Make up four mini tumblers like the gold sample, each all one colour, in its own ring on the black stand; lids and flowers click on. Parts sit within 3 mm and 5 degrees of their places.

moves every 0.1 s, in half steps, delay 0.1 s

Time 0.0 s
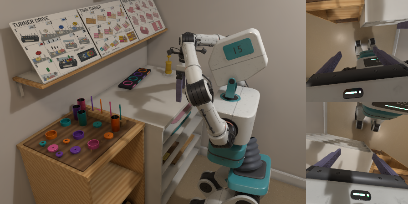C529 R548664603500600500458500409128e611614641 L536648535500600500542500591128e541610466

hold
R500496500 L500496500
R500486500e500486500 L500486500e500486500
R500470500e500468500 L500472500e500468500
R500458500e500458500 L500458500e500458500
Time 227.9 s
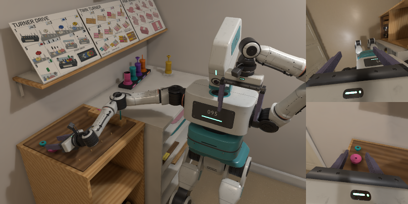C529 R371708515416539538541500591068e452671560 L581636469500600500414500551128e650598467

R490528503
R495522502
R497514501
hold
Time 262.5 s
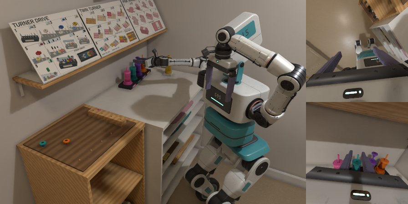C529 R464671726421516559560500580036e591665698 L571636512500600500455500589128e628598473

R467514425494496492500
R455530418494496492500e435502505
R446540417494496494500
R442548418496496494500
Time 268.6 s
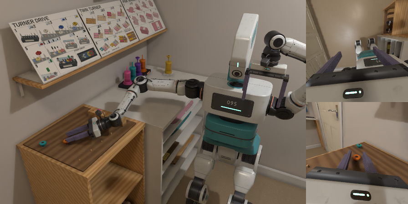C529 R385709529407526475474500597045e481668609 L613636494500600500411500545128e682598496

R496514499
hold
R500502500
R500500500500500500477
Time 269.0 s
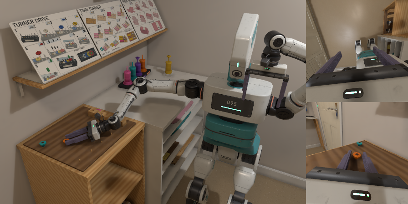C529 R384713529407526475474500597045e480669607 L613636495500600500411500545128e682598497

hold
R500500500
hold
hold
hold
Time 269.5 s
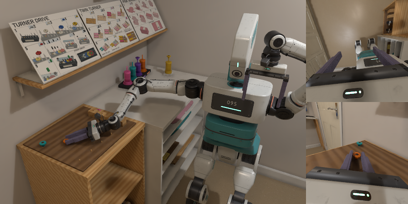C529 R384713529407526475474500597033e480669607 L613636494500600500411500545128e682598496

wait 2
R500482500
R500458500
R500436500
R501420503501500498500
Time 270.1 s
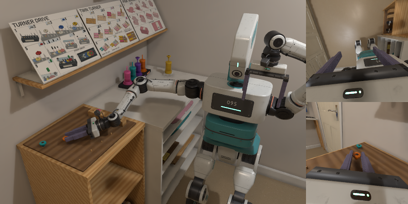C529 R384705529407526475474500597033e481667609 L613636494500600500411500545128e682598496

R509412512503498492500
R516410521505496485500
R521412531505496479500
R527416539507496475500
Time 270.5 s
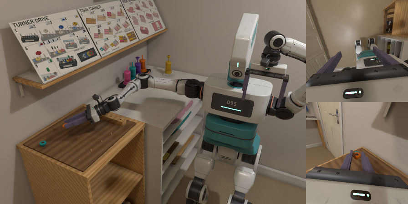C529 R387685533410536474473500596033e483664616 L613636495500600500411500545128e682598496

R532426547508502477500
R533438556505508485500
R534456567500512500500
R534474578497512514500e534514561 Le500500500
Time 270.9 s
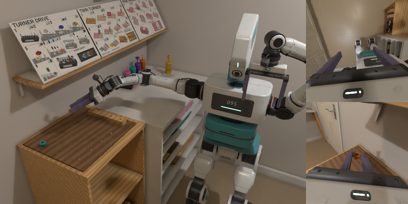C529 R394671545414546479476500597033e486662623 L613636494500600500411500545128e682598496

R534486578496516522500
R532494571495520526500
R536500568498524523500
R538500566499526515500
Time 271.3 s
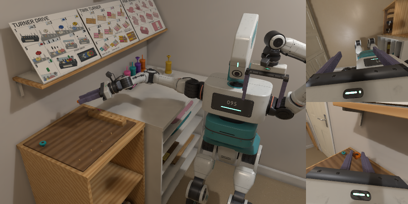C529 R402669562405529491490500600033e495665636 L613636494500600500411500545128e682598496

R531502557499520508500
R521504541501514504500
R512502521
hold
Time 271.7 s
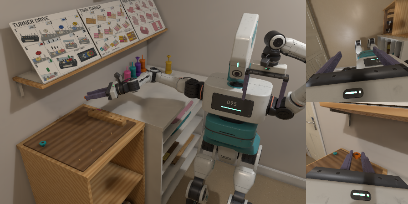C529 R407669571403525501501500600033e498665640 L613636495500600500411500545128e682598496

hold
hold
B499500497
B494500488
B488500476
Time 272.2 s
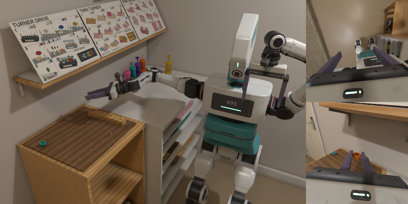C529 R408669573403526502502500600033e499665642 L613636495500600500411500546128e682598496

R500500506 B482501464
B476501453
R501500503 L499500502 B471501444
R501500503 B468502436
